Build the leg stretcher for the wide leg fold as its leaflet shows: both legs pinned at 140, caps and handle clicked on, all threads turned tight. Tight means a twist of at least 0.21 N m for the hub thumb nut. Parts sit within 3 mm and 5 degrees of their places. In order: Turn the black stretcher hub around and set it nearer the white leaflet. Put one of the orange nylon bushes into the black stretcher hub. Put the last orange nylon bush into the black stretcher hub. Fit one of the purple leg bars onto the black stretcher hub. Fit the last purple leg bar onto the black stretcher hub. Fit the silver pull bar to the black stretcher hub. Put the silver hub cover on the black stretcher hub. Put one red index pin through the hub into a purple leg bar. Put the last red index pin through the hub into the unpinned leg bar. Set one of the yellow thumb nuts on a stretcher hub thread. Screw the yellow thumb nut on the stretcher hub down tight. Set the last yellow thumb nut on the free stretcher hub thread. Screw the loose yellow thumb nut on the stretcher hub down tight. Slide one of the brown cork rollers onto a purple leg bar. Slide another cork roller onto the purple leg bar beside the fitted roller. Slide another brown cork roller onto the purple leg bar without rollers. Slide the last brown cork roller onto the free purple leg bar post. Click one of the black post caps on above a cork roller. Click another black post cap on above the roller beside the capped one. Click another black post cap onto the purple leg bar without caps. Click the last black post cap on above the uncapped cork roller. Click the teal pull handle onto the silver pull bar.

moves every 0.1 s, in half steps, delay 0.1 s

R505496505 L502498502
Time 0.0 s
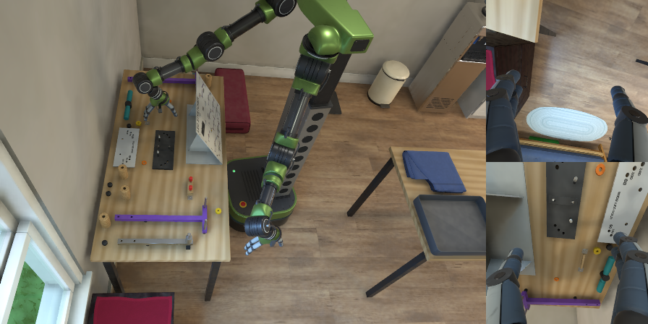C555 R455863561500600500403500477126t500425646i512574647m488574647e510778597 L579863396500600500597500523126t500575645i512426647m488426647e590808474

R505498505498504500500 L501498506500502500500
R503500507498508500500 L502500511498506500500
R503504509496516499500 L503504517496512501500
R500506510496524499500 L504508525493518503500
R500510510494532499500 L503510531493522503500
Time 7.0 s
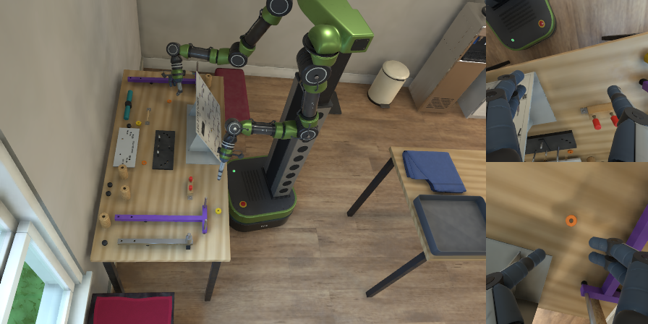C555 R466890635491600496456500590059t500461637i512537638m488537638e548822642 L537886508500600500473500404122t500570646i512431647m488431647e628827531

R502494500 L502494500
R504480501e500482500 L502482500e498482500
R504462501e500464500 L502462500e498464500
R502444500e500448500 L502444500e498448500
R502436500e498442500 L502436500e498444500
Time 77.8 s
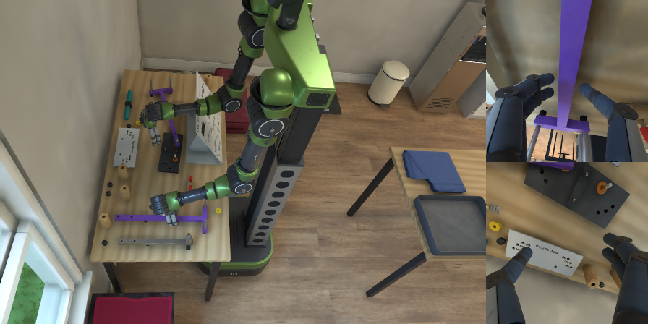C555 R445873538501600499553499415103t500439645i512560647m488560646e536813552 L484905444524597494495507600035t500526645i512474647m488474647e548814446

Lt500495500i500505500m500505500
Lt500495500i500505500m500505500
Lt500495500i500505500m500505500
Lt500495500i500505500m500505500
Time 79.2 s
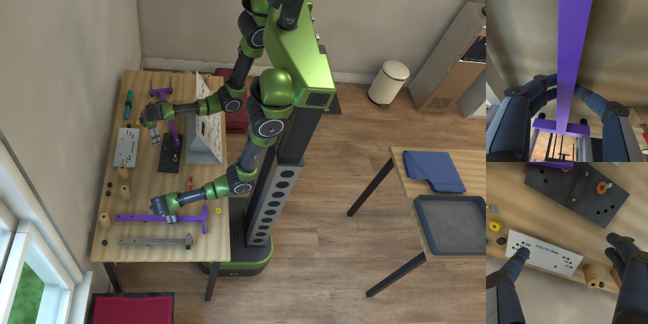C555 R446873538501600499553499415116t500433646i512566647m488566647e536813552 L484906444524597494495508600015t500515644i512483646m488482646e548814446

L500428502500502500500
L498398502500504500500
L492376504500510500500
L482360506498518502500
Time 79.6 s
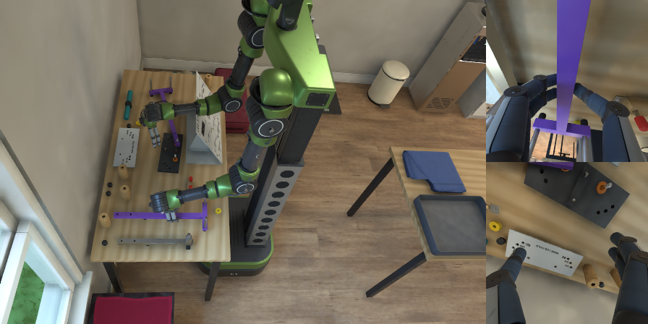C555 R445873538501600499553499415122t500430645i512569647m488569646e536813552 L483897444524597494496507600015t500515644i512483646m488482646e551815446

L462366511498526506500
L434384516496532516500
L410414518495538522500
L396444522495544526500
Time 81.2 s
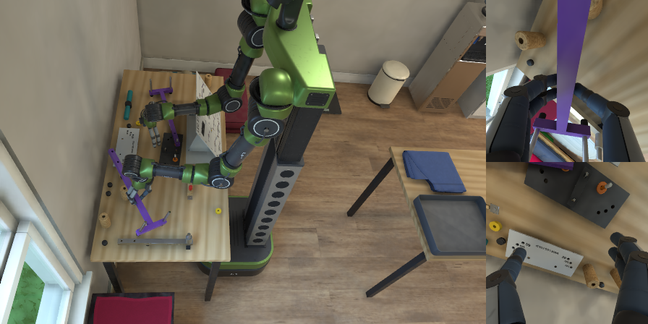C555 R445873538501600499553499415122t500430645i512569647m488569646e536813552 L442874448476594476578534553015t500515644i512483646m488483646e529811448

L489500478484556502500
L497498476482554500500
L509498472482554498500
L525496469482552498500
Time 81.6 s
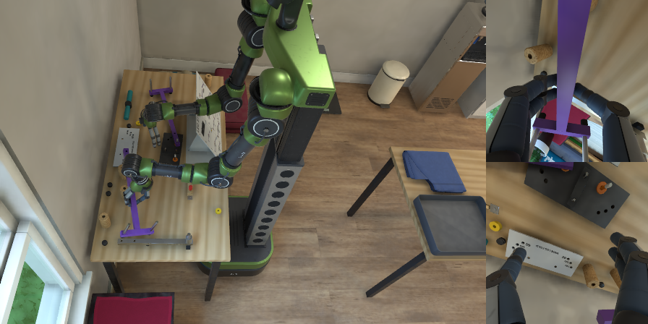C555 R445873538501600499553499415122t500430645i512569647m488569646e536813552 L439875444467592477589538524015t500515644i512483646m488483646e529811449

L539496465482552496500t500471484i500527487
L549496463484552494500
L557498461484552490500
L561500459484552484500
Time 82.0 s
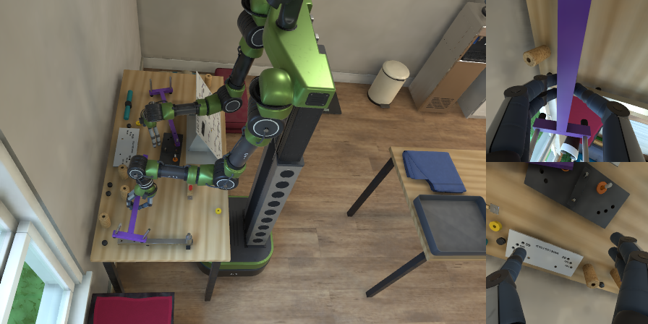C555 R445873538501600499553499415122t500430645i512569647m488569646e536813552 L444875439462590479592538494015t500515644i512483646m488483646e535812448

L559504457485550476500
L549506455487548468500
L533512455489544464500
L517516458491540464500
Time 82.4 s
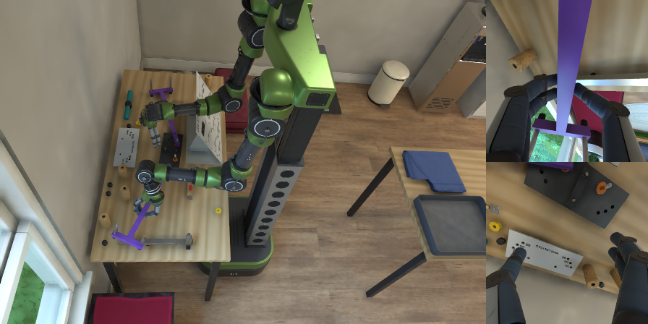C555 R446873538501600499553499415122t500430645i512569647m488569646e536813552 L453876432466592482590526466015t500515644i512483646m488483646e542814447

L505520462495534472500
L501524470498528482500
L500522480498522492500
L502518488498516498500
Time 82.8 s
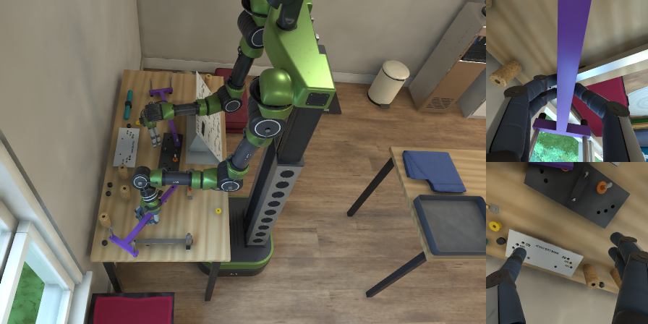C555 R445873538501600499553499415122t500430645i512569647m488569646e536813552 L454880426479597485584510447015t500515644i512483646m488483646e537813447

L504510494
L502502498500504500500
L502498500
hold
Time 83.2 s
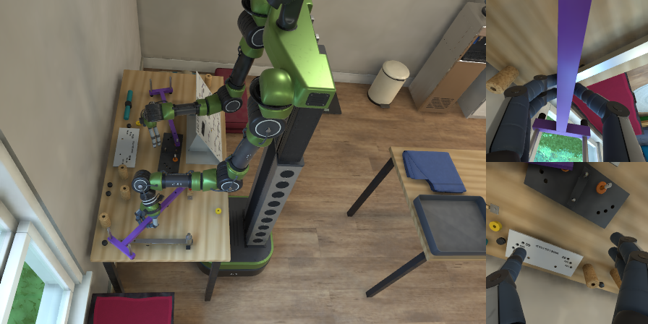C555 R446873538501600499553499415122t500430645i512569647m488569646e536813552 L455883424479597486580509441015t500515644i512483646m488483646e537813446

hold
hold
hold
B501494504
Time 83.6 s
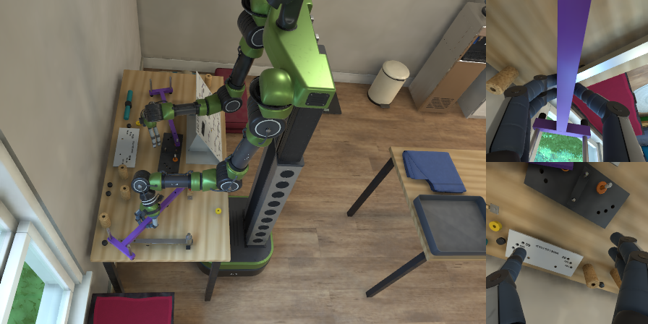C555 R445873538501600499553499415122t500430645i512569647m488569646e536813552 L454883424479597486580508441015t500515644i512483646m488483646e537813446

B503483510
B505469518
B507458524
B509448530
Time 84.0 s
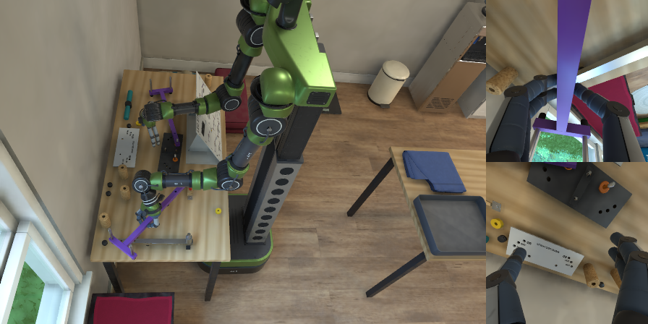C555 R444873540501600500555499416122t500430645i512569647m488569646e533813558 L456884425480597486582509443015t500515644i512483646m488483646e537813452

B511441534
B511437537
B512436538
B512437537
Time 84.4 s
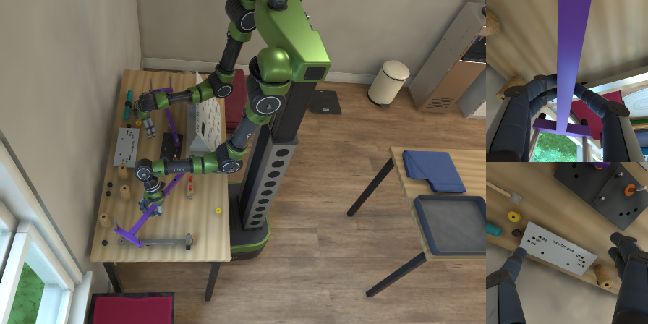C555 R435873552501600499562499422122t500430645i512569647m488569646e523813577 L457883440481597483587508451015t500515644i512483646m488483646e537813471

B511441534
B509448530
B507457526
B506467520
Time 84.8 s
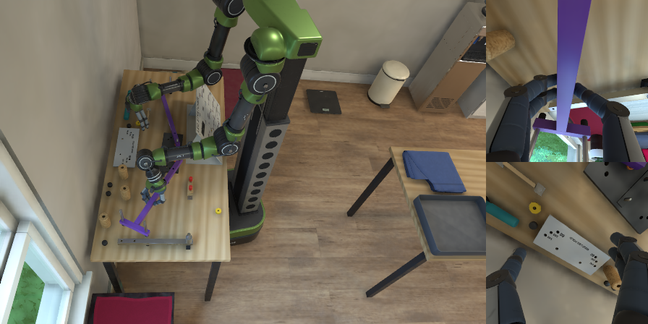C555 R424873562501600499570499429122t500430645i512569647m488569646e510813595 L458883453483597481591508460015t500515644i512483646m488483646e534813492

B503479512
Li500528486m500527488
hold
hold
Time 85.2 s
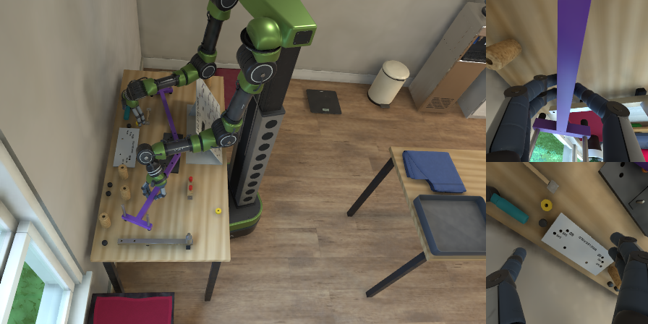C555 R420873567501600499573498431122t500430645i512569647m488569646e504813603 L458883458484597481593508464015t500515644i512483646m488483646e532813500

L504496499
hold
hold
hold
